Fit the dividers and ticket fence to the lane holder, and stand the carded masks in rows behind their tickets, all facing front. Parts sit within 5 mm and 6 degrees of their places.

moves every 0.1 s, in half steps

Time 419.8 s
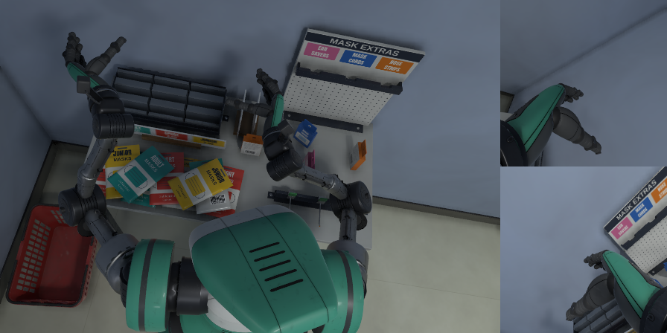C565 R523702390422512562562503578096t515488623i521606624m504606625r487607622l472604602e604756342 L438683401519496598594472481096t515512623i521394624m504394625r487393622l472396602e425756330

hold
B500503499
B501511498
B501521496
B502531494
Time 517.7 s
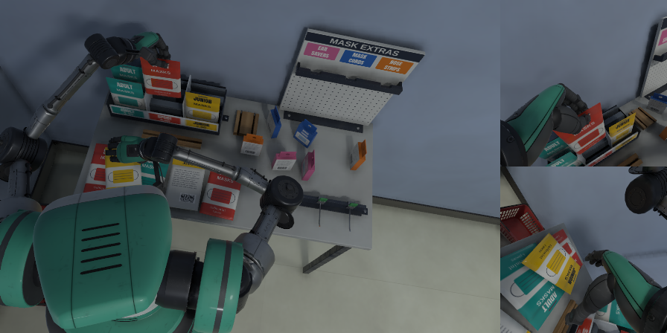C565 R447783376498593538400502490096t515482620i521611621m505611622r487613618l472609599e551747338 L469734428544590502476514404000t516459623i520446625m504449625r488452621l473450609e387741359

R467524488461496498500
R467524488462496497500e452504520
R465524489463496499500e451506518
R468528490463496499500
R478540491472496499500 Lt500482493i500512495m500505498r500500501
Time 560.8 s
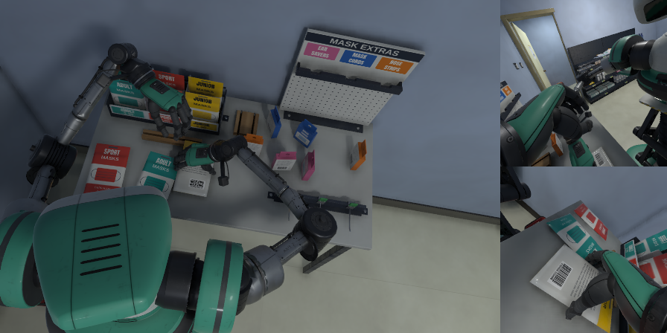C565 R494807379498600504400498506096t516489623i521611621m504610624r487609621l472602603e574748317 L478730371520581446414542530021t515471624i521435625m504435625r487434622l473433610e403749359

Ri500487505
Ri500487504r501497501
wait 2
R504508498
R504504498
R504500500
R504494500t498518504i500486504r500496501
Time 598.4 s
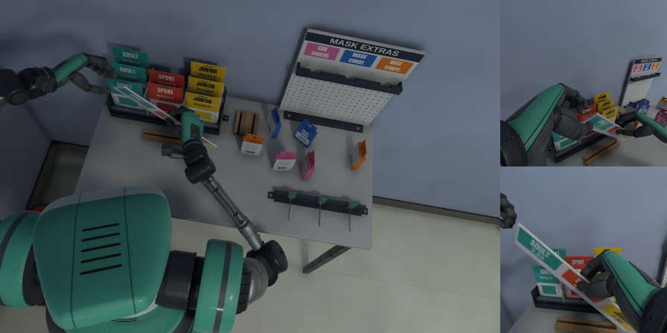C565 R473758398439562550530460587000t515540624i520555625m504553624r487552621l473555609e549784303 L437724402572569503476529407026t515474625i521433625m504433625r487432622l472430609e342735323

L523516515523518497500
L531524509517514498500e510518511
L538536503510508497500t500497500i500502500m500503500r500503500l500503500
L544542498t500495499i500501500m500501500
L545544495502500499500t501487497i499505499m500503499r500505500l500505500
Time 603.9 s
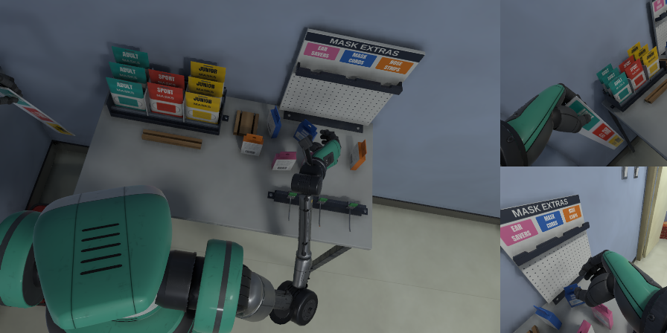C565 R583753387485562577595487528024t515527624i520567626m504566626r487567622l473569609e566777275 L374742395530592525463535414000t516459624i520445626m504448624r488451621l472448610e336707281

R589512436495526507500e489506465 L479606504498514510500
R588514435496526509500e487508471 L481606503498514510500
R586514435496528509500e487508475 L481606503498516510500
R586514435496528509500e490506480 L481606503498516510500
R584512432496526509500e491504482 L481604503498514510500
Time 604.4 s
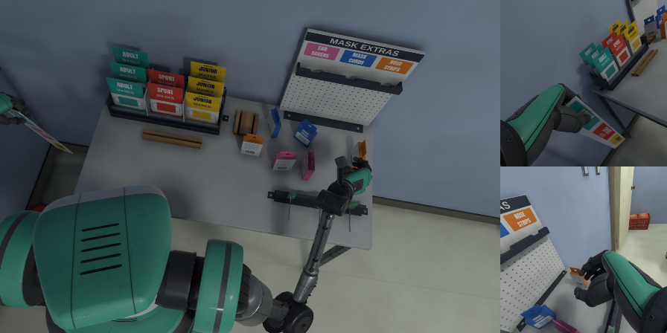C565 R607756370499564577600496505024t515527624i520567626m504566626r487567622l473569609e563779267 L369772396526595519448530420000t516459624i520445626m504448625r488451621l472448610e334714287

R581512429496526509500e491504482 L481606503498514510500t495471485m500506498
R572512420497526508500e486506478 L481604503500514509500
R562512412497526508500e483508475 L480604501500514509500
R556510408497526508500e481508476 L480606501498514510500
R555510406497526508500e482506478 L481606503498514510500
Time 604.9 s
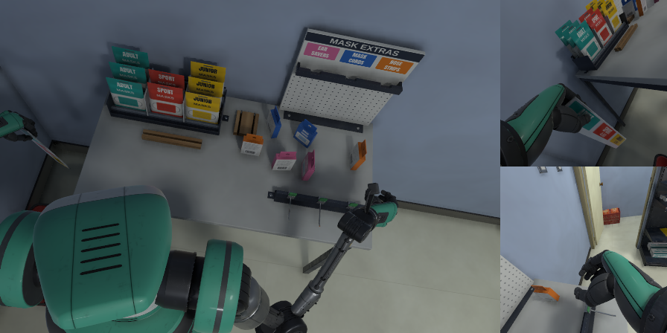C565 R625759347511566574598504481024t515527624i520567626m504566626r487567622l473569609e559781261 L363801396520597515436524427000t516459624i520445626m504447625r488451621l472448610e334722298

R555510406497526508500e485506480 L481606503500514509500
R555512406498526510500e489504483 L480604501500514509500
R552516408498524510500e490502485 L480604501498514510500
R548524410497524513500e490502485 L481604503500514509500
R530550424497520520500e484504486 L481606503500516509500
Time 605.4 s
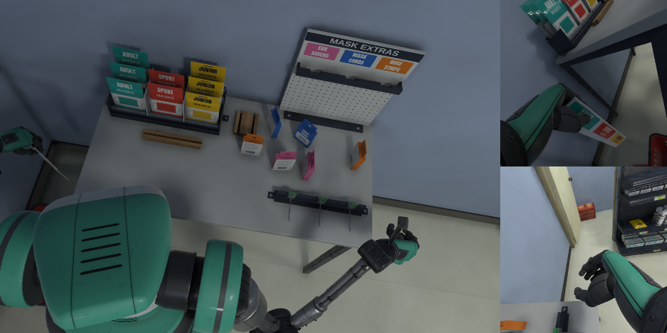C565 R640765322520569570591514460024t515527624i520567626m504566626r487567622l473569609e556782256 L358830396515598511425519437000t516459624i520445626m504447625r488451622l472448610e338734312

R511576438496514527500e477510487 L481604503498514510500e534574543
R495592446495510530500e473514487 L484588504500512509500e533576528
R486598451496508531500e471514488 L487572497499508507500e530566518
R478594453497508533500e471510488 L491538500500504504500
R474592450497508533500 L497512499
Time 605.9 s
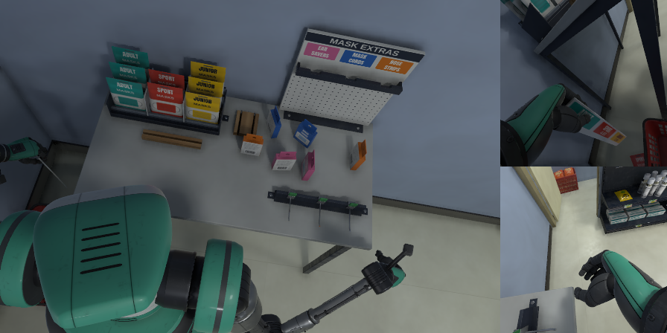C565 R636790308505575566579537452024t515527624i520567626m504566626r487567622l473569609e548785253 L354849396511599509419514443000t515459624i520445626m504447625r488451622l472448610e346751320

R471592448497508533500
R465590446497508533500
R459586447497508533500
R456582446497508533500
R461568450499508528500
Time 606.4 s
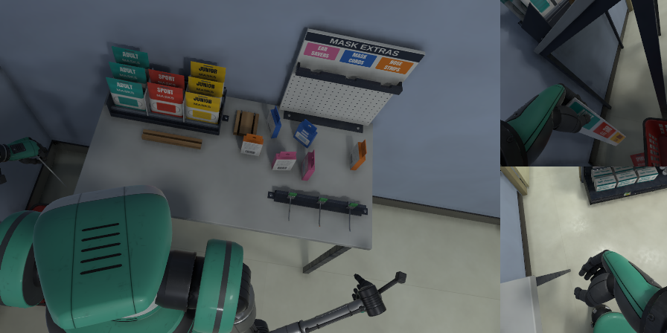C565 R625813294487575564560558445024t515527624i520567626m504566626r487567622l473569609e540788250 L354848396510599510419514443000t515459624i520445626m504447625r488451622l472448610e346751320

R468552460500508522500
R482530478500504513500
R494510492
hold
hold
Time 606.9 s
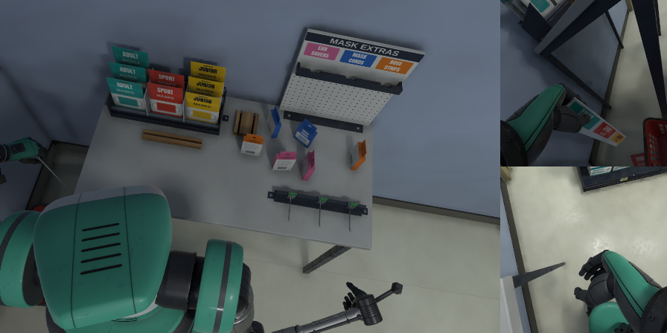C565 R622818290482574565554562444024t515527624i520567626m504566626r487567622l473569609e537788249 L354848396510599510419514443000t515459624i520445626m504447625r488451622l472448610e346751320

hold
B506500500
Lt495472485i499521489m501507496 B516500500
B525500500
B529500500
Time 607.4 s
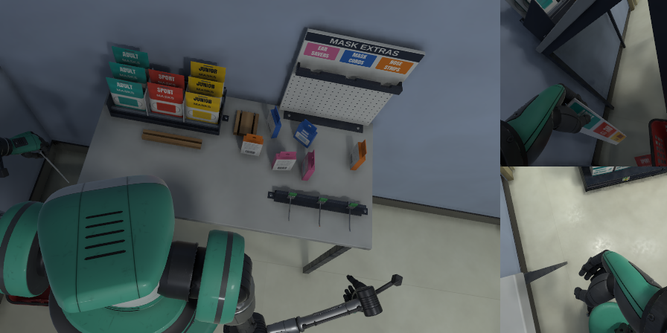C565 R623818297482574565554562444024t515527624i520567626m504566626r487567622l473569609e537788255 L355848404510599510419514443000t515459624i521446625m505448625r488450622l472448610e346751326

B528500500
Li498519491m500506497 B522500500
R500498496500500500500 B511500500
hold
hold
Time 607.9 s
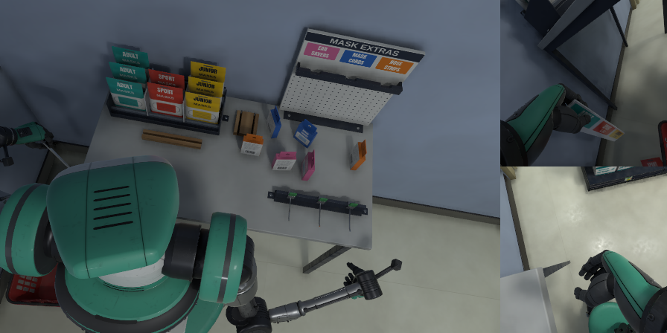C565 R624818305482574565554562443024t515527624i520567626m504566626r487567622l473569609e539788264 L356848411510599510419514443000t515460624i521446625m505448625r488450622l472448610e347751335

hold
hold
hold
R500504500 L500504500
R501512497e498516510 L501512497e498522492
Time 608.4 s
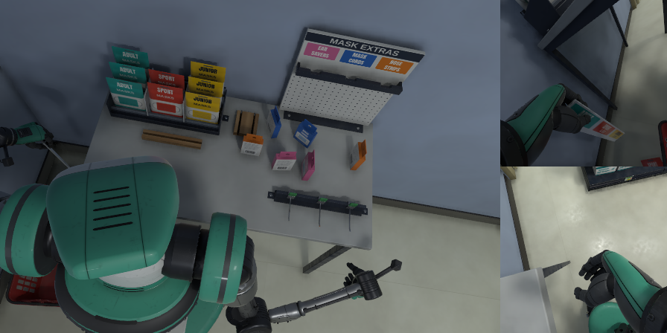C565 R624819305482574565554562443024t515527624i520567626m504566626r487567622l473569609e539788264 L356849411510599510419514443000t515460624i521446625m505448625r488450622l472448610e348751336

R499524498e498530514 L500524496e495538487
R498534501498500501500e498542514 L498538496498500501500e494548488
R500540500e498546514 L498542501e495552491
R500550500e497548515 L500552500e499560494
R500552500e496548513 L500552500e500558496
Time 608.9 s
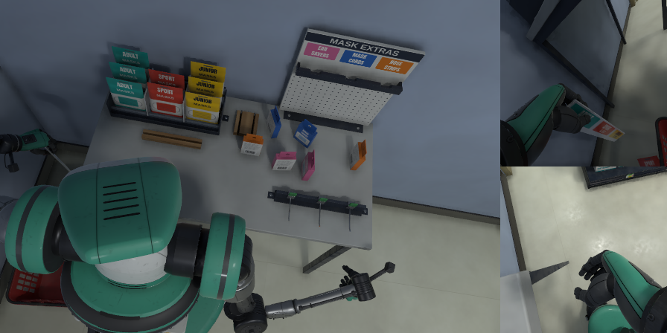C565 R624830305482575564554562443024t515527624i520567626m504566626r487567622l473569609e538799268 L356861411510599509419513443000t515460624i521446625m505448625r488450622l472448610e347764333

R500544500e497546511 L499546498e495550496
R500538500e498546510 L499540498499500498500t496471486r501506497e494544496
R500540500e500546509 L500540500e492542497
R500542500e500548509 L502542499500500500500e491544496
R500542500e500548509 L500542500e493544495
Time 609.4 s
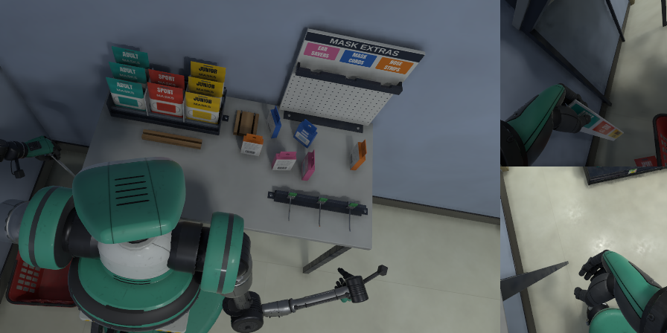C565 R624842305482575564554562443024t515527624i520567626m504566626r487567622l473569609e537811270 L356874410510599508419513443000t515460624i521446625m505448625r488450622l472448610e346778332

R500544500498500501500e498546510 L497542499e494544496
R499542498e500546509 L498540501e495542498
R501538497e500546509 L500538500e493538499
R502538499e500546509 L499540498e493538499
R501538502e499546507 L499538498e493536499
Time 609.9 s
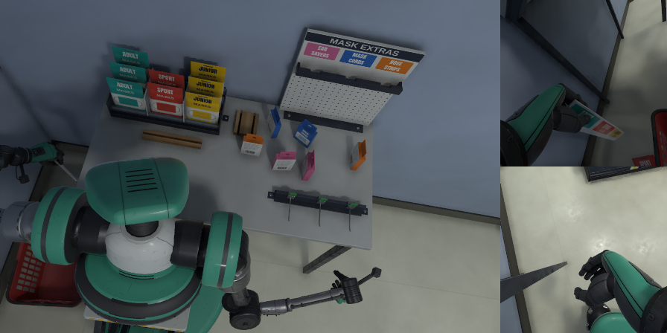C565 R624853305482575563554561442024t515527624i520567626m504566626r487567622l473569609e538824273 L356885410510599508419513443000t515460624i521446625m505448625r488450622l472448610e344789331

R500538500e499546507 L500538500e493538499
R500540500e499546507 L500538500e494538501
R500540500e499546507 L500538500e494536501
R500538500e499546507 L500538500e494538501
R500538500e499548507 L500538500e494538501
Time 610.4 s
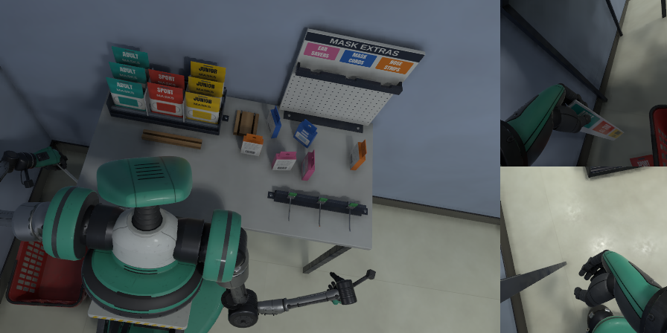C565 R624864305482575563554561442024t515527624i520567626m504566626r487567622l473569609e538836275 L356896410510599508419513443000t515460624i521446625m505448625r488450622l472448610e342799332

R500538500502500499500e499548507 L498538501e494536501
R500540500e500548509 L498538501e496540497
R500536500e502546508 L501532502e497546490
R500528500e505544506 L501524502502500499500e499550480
R500516500502500499500e505534504 L499514503e504554473
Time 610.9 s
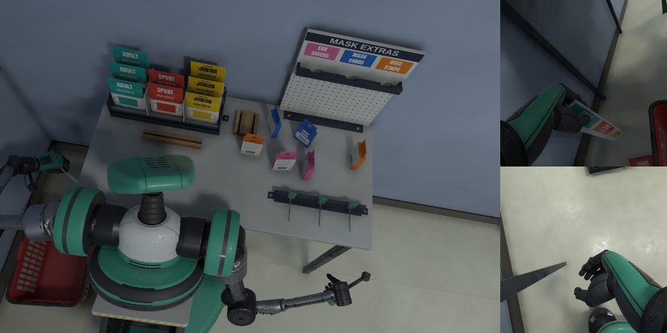C565 R624873305482575564554561443024t515527624i520567626m504566626r487567622l473569609e538849277 L356904411510599509419513443000t515460624i521446625m505448625r488450622l472448610e341811330

R501506502 L499502503t497471485r501507496e510544472
Le510526484
hold
L499502498500498500500
hold
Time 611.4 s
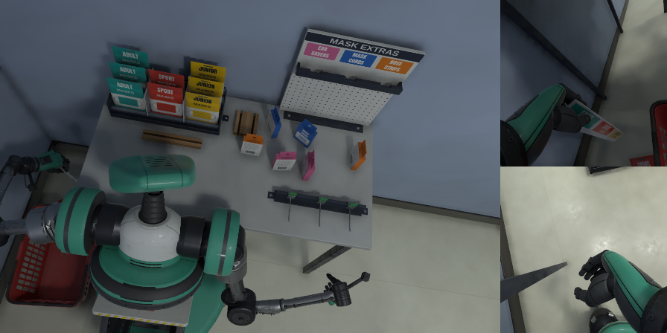C565 R624874305482575564555562443024t515527624i520567626m504566626r487567622l473569609e538851277 L356904411510599510419514443000t515459624i521446625m505448625r487451621l472448610e343817326

L500502500500500500500
L497510504496504505500
L491520509491508509500
L484526513489510513500
L482530514487512514500
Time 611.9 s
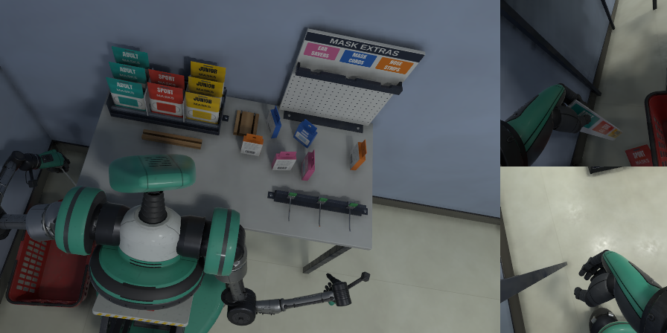C565 R624874305482575564555562443024t515527624i520567626m504566626r487567622l473569609e538851277 L353908413504600502415504447000t515459624i521446625m505448625r487451621l472448610e343817332

L483530515487512514500
L483530515488512515500
L483530515488514515500
L483532515485512514500
L483532515485512514500
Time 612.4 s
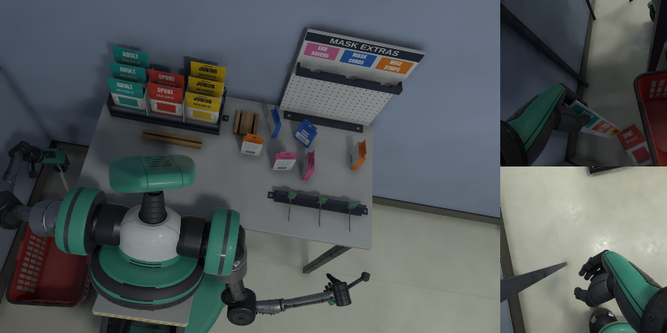C565 R624874305482575564555562443024t515527624i520567626m504566626r487567622l473569609e538851277 L348917416491599489410487458000t515460624i521446625m505448625r487451621l472448610e348825344

L483530515488512515500
L482530514488512515500
L483530511488512515500
L481528498489512513500
L479524481490510512500
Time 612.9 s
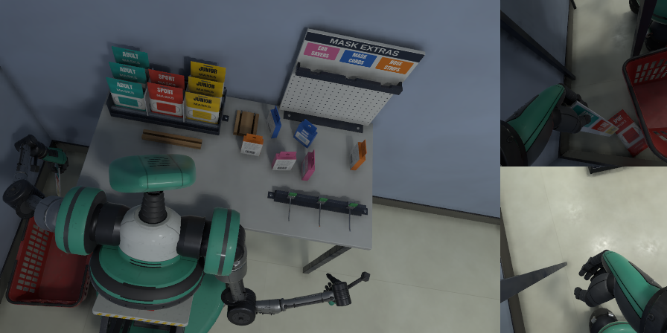C565 R624874305482575564555562443024t515527624i520567626m504566626r487567622l473569609e538851277 L342925417477595480409472471000t515460624i521446625m505448625r487451621l472448610e356832357

L480520470
L483516466498502505500
L483512466498502505500
L483512464
L483512464499502503500
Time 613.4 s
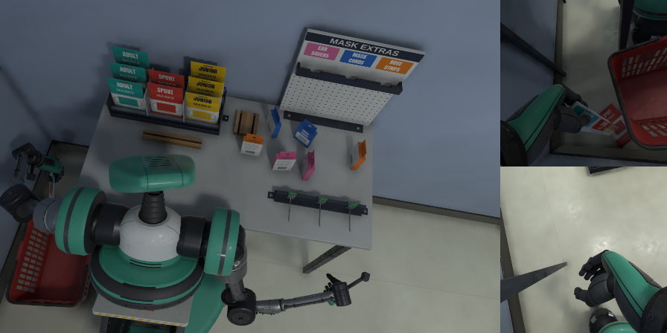C565 R624874305482575564555562443024t515527624i520567626m504566626r487567622l473569609e538851277 L337929408473594478409467474000t515460624i521446625m505448625r487451621l472448610e354832353

L484510465499502503500
L484510465
L485510467499502503500
L491506478
hold
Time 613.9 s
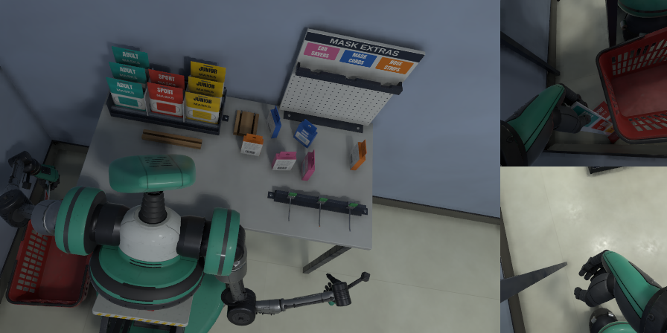C565 R624874305482575564555562443024t515527624i520567626m504566626r487567622l473569609e538851277 L334932400471593478409465476000t515460624i521446625m505448625r487451621l472448610e352830348

hold
hold
L498506501497500504500
L496512502496500506500
L495516503495500507500
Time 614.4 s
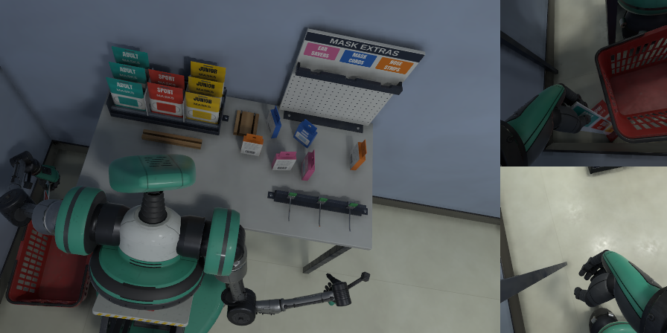C565 R624874305482575564555562443024t515527624i520567626m504566626r487567622l473569609e538851277 L333933401468592476410463476000t515460624i521446625m505448625r487451621l472448610e353832349

L494516501496500509500
L494516501496500509500
L494516501496500509500
L495514503496500506500
L495514503496502506500
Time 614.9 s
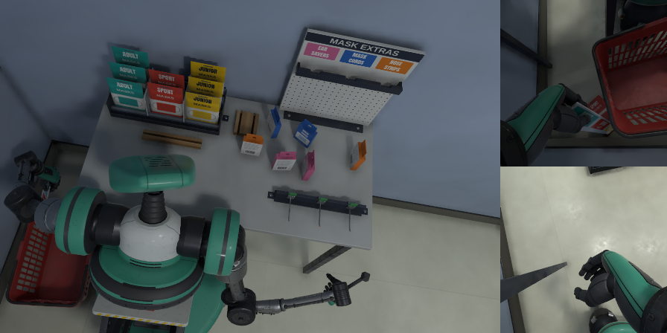C565 R624874305482575564555562443024t515527624i520567626m504566626r487567622l473569609e538851277 L331938401462588472413456478000t515460624i521446625m505448625r487451621l472448610e357835353

hold
L500502500499500503500
hold
hold
hold
L499502498
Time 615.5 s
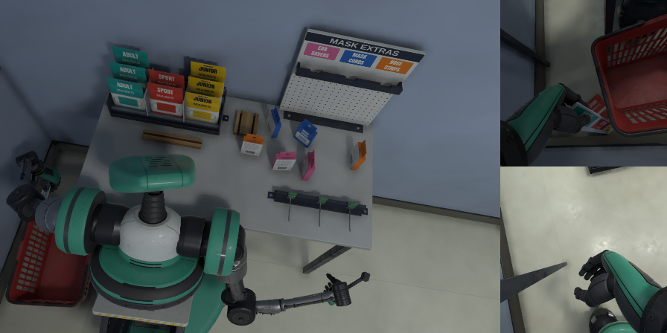C565 R624874305482575564555562443024t515527624i520567626m504566626r487567622l473569609e538851277 L331939401460587472414454478000t515460624i521446625m505448625r487451621l472448610e358835355

L496506497502500499500
L495510496
L497510495
L498506496
L500504500
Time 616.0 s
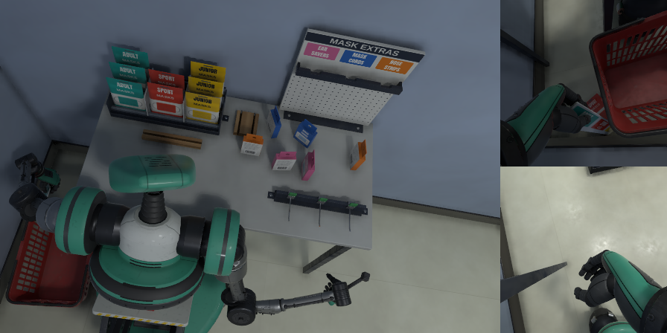C565 R624874305482575564555562443024t515527624i520567626m504566626r487567622l473569609e538851277 L330941400461588472414455478000t515460624i521446625m505448625r487451621l472448610e359837355

L500504500
L500504500
L500502500500502500500
L500504500
L500498500500500500500
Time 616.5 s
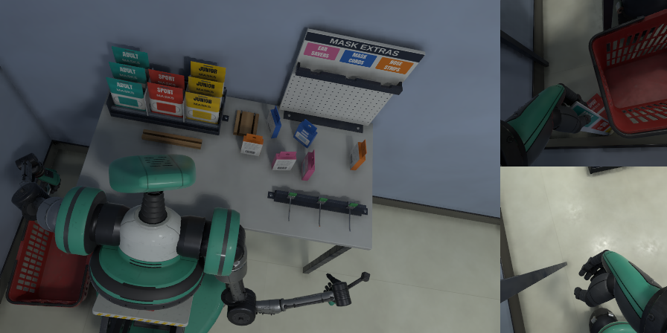C565 R624874305482575564555562443024t515527624i520567626m504566626r487567622l473569609e538851277 L330942400461588473413455479000t515460624i521446625m505448625r487451621l472448610e361837357

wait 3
Lt498470485i498519490r501505497
hold
L505500502
L513500507499500498500
L521502510
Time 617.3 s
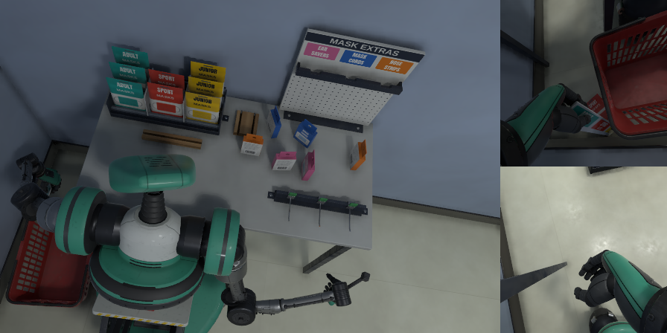C565 R624874305482575564555562443024t515527624i520567626m504566626r487567622l473569609e538851277 L331942400461588472413455479000t515460624i521446625m505448625r487451621l472448610e360837357

L526500511
L527498513
L527498513502500499500
L529500512
L526498511
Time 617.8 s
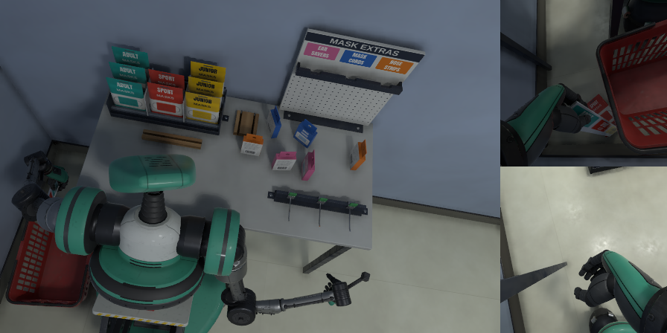C565 R624874305482575564555562443024t515527624i520567626m504566626r487567622l473569609e538851277 L339942404462588473413456478000t515460624i521446625m505448625r487451621l472448610e361838356

L527498513
L527498513
L528498510500502500500
L529498508500504500500
L528498506502506499500
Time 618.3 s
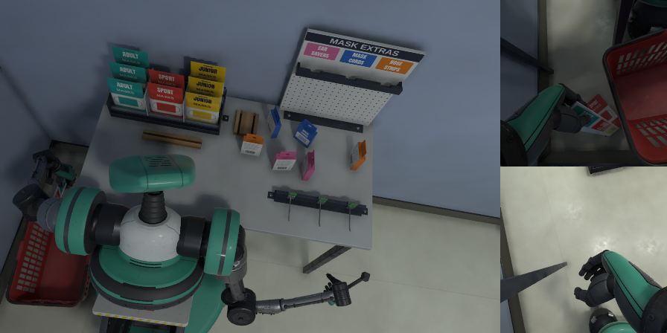C565 R624874305482575564555562443024t515527624i520567626m504566626r487567622l473569609e538851277 L346942407461588473413456480000t515460624i521446625m505448625r487451621l472448610e361838356

L529498503502506499500
L521498501500504500500
L511500499
hold
hold
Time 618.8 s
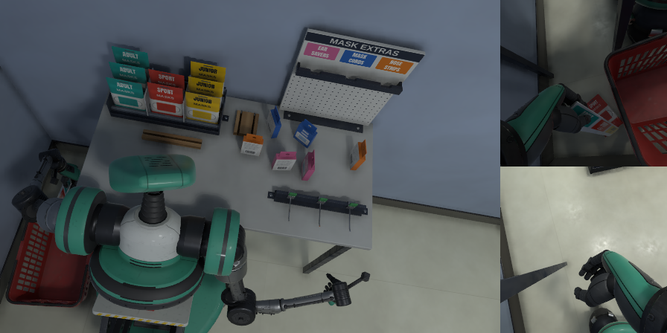C565 R624874305482575564555562443024t515527624i520567626m504566626r487567622l473569609e538851277 L350942407461588475412456482000t515460624i521446625m505448625r487451621l472448610e361839355

hold
L512496501501506497500
L528494501501510497500
L538496500501512497500
L544498498501514497500
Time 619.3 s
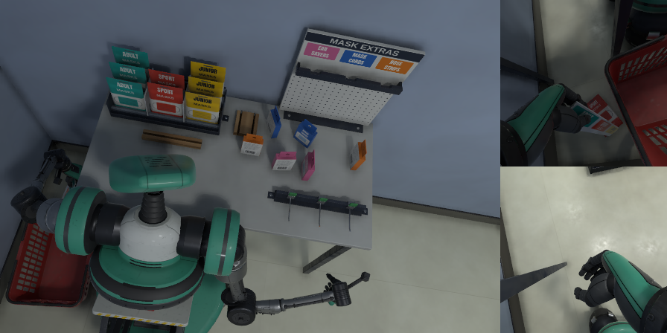C565 R624874305482575564555562443024t515527624i520567626m504566626r487567622l473569609e538851277 L357941408461589478410458489000t515460624i521446625m505448625r487451621l472448610e360839354

L547498496501514497500
L548496493501514497500
L548494493501514497500
L546494492501514497500
L545496491501514497500
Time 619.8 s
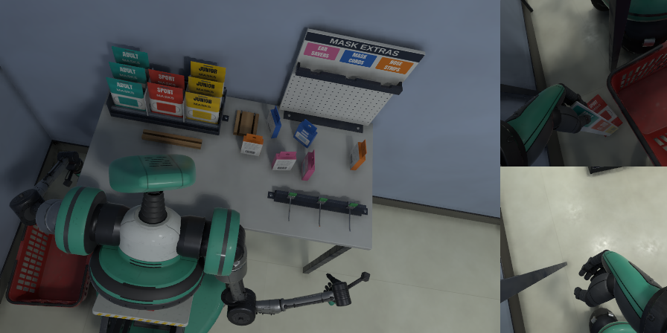C565 R624874305482575564555562443024t515527624i520567626m504566626r487567622l473569609e538851277 L369941406460590484409460501000t515460624i521446625m505448625r487451621l472448610e359839351

L545496488501516497500
L545494488500516496500e497496499
L545494486500516496500
L543494487500514496500
L542496485500514496500
